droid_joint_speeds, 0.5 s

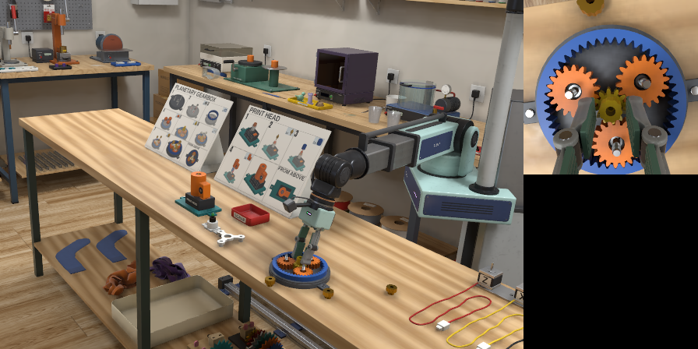R joints -54 91 105 103 -5 -73 -163, 497 588 50, 25 20 -95, 62 -79 0, 27. Torso joints 613. Base. Camera 504 1917 707, 8 -94 -32, -99 -10 5

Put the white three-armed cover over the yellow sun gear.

[0.13, 0.05, 0.013, 0.013, -0.16, -0.12, 0.55, 0.72, 0.000, 0.000, 0.000, 0.000]
